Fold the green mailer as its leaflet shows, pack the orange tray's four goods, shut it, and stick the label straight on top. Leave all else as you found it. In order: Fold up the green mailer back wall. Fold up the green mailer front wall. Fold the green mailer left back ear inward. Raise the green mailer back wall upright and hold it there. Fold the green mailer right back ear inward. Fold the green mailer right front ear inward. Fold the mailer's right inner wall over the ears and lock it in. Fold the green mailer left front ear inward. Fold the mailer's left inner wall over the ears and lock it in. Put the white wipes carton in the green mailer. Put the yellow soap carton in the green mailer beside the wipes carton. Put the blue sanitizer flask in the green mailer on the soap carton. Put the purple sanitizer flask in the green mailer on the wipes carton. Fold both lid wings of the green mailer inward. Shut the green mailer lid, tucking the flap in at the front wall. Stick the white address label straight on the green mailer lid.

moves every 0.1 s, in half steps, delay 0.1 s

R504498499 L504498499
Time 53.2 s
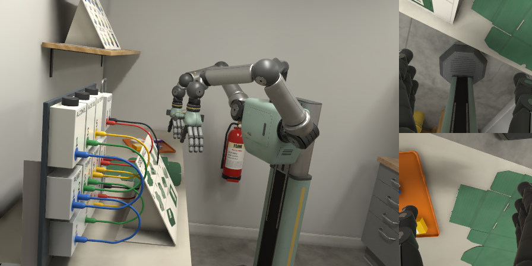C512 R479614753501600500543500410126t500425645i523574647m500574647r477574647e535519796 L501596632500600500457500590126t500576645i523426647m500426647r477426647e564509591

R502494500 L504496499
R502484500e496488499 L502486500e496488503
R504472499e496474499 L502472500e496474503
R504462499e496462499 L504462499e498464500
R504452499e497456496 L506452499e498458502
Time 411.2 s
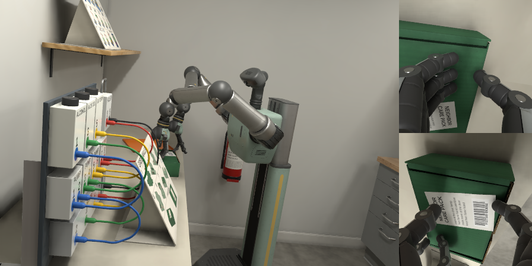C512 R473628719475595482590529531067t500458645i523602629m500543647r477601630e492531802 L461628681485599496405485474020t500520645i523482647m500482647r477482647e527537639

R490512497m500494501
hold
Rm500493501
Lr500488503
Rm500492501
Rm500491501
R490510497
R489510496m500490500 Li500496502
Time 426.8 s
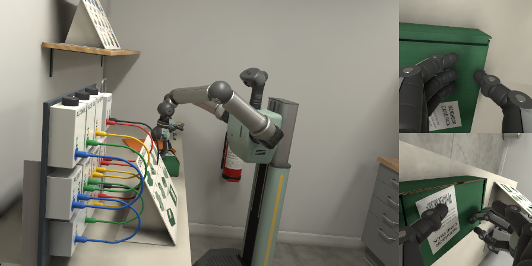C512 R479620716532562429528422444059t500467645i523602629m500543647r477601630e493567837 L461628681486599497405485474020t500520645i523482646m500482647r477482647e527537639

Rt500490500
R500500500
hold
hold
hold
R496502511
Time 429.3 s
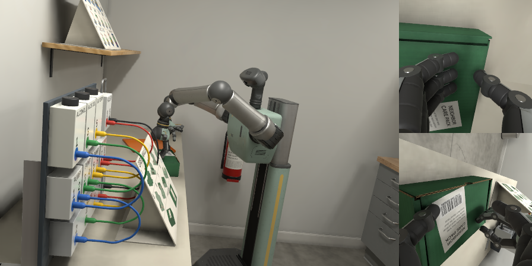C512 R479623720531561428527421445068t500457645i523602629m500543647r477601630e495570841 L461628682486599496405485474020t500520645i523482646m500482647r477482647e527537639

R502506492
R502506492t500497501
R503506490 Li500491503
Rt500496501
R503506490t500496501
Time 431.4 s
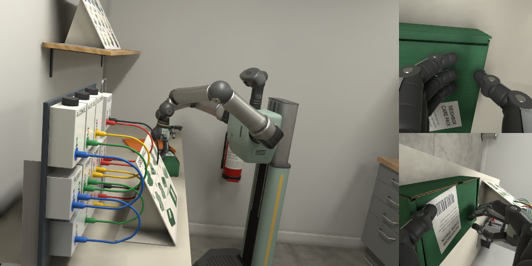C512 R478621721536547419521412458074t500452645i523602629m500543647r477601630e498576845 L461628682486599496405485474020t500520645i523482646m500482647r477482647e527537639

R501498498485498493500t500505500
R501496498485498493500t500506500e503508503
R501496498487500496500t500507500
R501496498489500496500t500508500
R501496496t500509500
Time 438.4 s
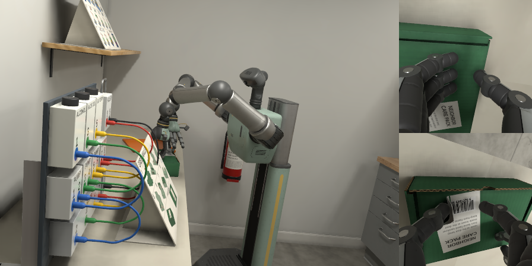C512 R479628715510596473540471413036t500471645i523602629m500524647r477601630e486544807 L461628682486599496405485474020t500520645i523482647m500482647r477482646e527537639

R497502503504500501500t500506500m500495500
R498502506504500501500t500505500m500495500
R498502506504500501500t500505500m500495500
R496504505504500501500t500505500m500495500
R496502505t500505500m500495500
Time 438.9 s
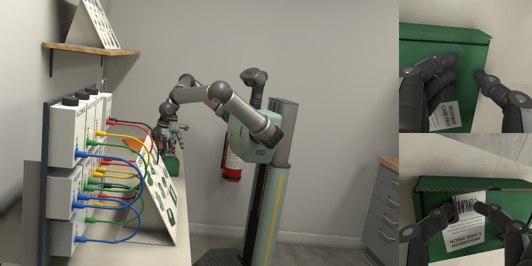C512 R479629716509597476540474412022t500478645i523602629m500518647r477601630e486544806 L461628682486599496405485474020t500520645i523482646m500482647r477482646e527537639

R497502503t500505500m500495500 Lm500492503
R498502506t500505500m500495500
R498502506t500505500m500495500
R496502505t500505500m500495500
R496502505t500505500m500495500
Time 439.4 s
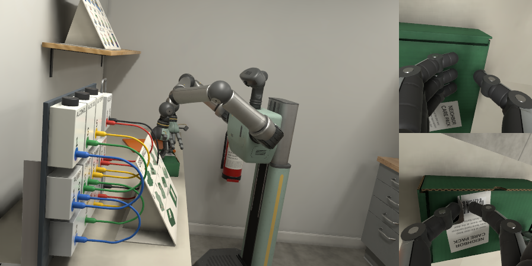C512 R478629717509597477540475412008t500485645i523602629m500511647r477601630e486544807 L461628682486599496405485474020t500520645i523482646m500482647r477482646e527537639

Rt500505500m500495500
R499500502t500505500
Rt500505500
Rt500504498m500493497r500501499
Rt500515492i500496504m500476486r500499501
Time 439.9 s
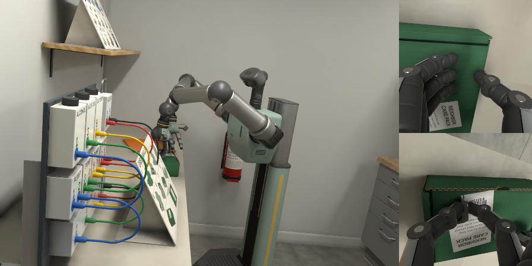C512 R478630718509597477540475412000t500490646i523602629m500507648r477601630e486544808 L461628682486599496405485474020t500520645i523482646m500482647r477482646e527537639

Rt500525485i500494505m500462473r500496503 Li500494503
Rt500529481i500494505m500459467r500493505
Rt500529481i500494505m500460468r500493505
Ri500494505r500493505
R501494498i500493505r500493504
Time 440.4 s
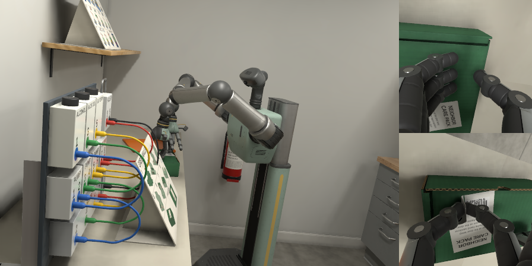C512 R478630718509597477540475412000t500492644i523596635m500503646r477594636e486544807 L461628682486599496405485474020t500520645i523482647m500482647r477482647e527537639

R501492498t500528482r500493504
R500490500r500493504
R500490500i500496503r500493504
R501488498i500495503r500493504
R503486499i500497502r500493503
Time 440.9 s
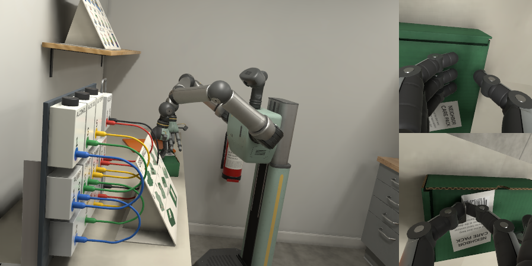C512 R478629718509597477540475412000t500492644i523588640m500503646r477583642e486544807 L461628682486599496405485474020t500520645i523482647m500482647r477482647e527537640

R502486501
R500486500
hold
hold
R498488499504500495500 Li500495502
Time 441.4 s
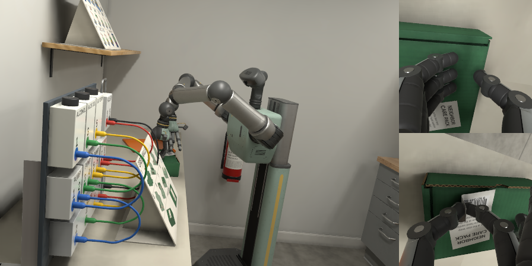C512 R478628718509597477540475412000t500492644i523586642m500503646r477577645e486543807 L461628682486599496405486474020t500520645i523482647m500482647r477481647e527537639

R496486499506500487500
R494486498504500480500
R492486498501500477500 Lm500493502
R492486498499500477500 L502532501
R492486498500502479500
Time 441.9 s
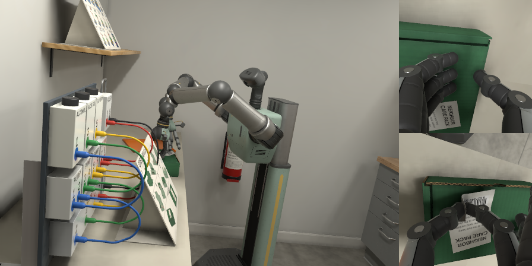C512 R476627717525595480536472411000t500492644i523586642m500503646r477577645e484545802 L461628682486599496405486474021t500520645i523482647m500482647r477481647e527537639

R494488498500502487500e500494487 Lr500489504
Re504492495
R497482501
hold
R500486500 Lr500489504
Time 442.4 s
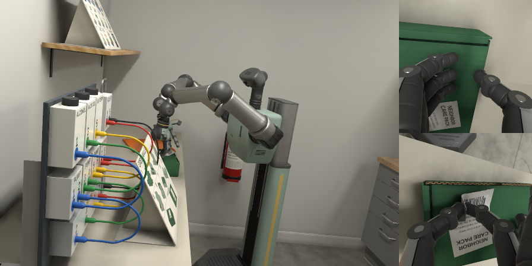C512 R476626717532592480532469410000t500492644i523586642m500503646r477577645e484544801 L461627681486599497405486474020t500520645i523482647m500482646r477482646e528537639

hold
hold
R499488502 Lm500494503
R499486502
R499484502
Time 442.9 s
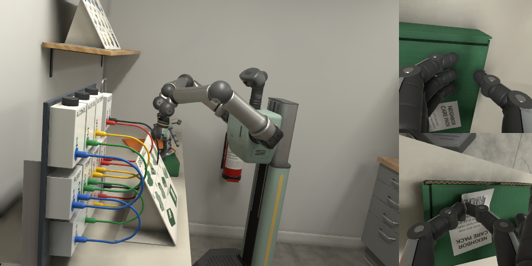C512 R476626717532593480533470410000t500492644i523586642m500503646r477577645e484544801 L461627681486599497404486474020t500520645i523482647m500482646r477482646e528537639

R499484502 Lr500489504
R499484504
R499484504 Lm500493503
Lr500489504
hold
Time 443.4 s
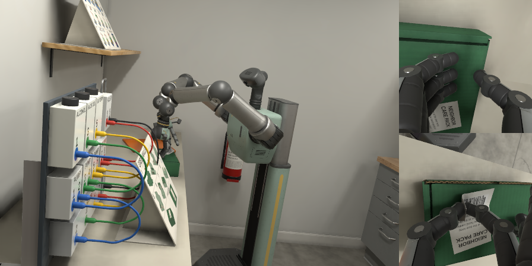C512 R475625717532593480532469410000t500492644i523586642m500503646r477577645e484544801 L461627681486599497405486474020t500520645i523482647m500482646r477482646e528537639

hold
Li500494502
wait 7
Lr500489505
hold
hold
Lm500492503
hold
hold
hold
R494492500502510492500
R487494500504520482500 Li500493502
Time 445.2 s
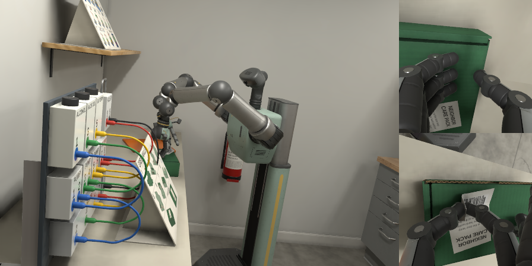C512 R475625717532593480532469410000t500492644i523586642m500503646r477577645e484544801 L461627682486599497404486474020t500520645i523482646m500482646r477482646e528537639

R484496499504526480500 Lr500488504
R484496497504526480500
R487496496502526480500
R487496496500526481500 Li500493503
R485498495500528481500
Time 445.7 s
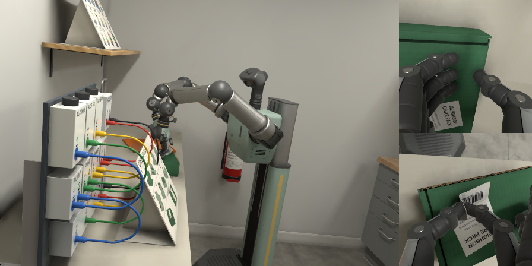C512 R472625717544586475506470405000t500492644i523586642m500503646r477577645e482549800 L461627682486599497405485474020t500520645i523482646m500483646r477483646e528537639

R485498495500528481500 Lm500491504r500486505
R487500496498528480500
R490506499498526480500t500526484m500459466 Lr500486504
R496512501500516487500 Lm500490503
hold
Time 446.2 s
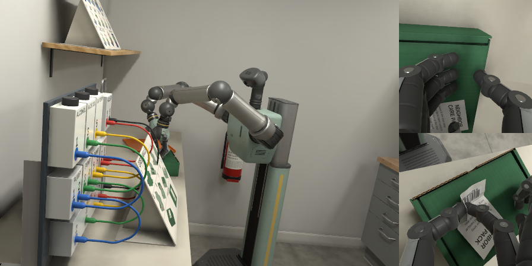C512 R469625716551577462477470407000t500493643i523586642m500503646r477577645e480558805 L461628682485599497405485474019t500520645i523482647m500483647r477483647e527537639

Lr500485504
R501504496
hold
L505530497
R501502498500500500500 L503522499i500492503
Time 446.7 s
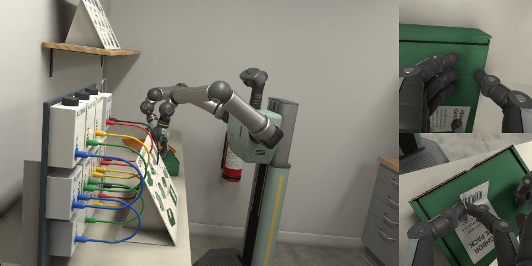C512 R469626716552576461474471408000t500493643i523586642m500503646r477577645e479559806 L461628682485599496405485474020t500520645i523482647m500483647r477483647e527537639

R503502499499500502500 L503512499m500489503
R507500498498500512500 L503502497r500485503
R513500500495500523500e513494533 L502494494
R517498499494500534500 L499486489499502496500i500496501m500494501
R521498498492500537500 L493480487500500494500i500502499m500501500r500495501
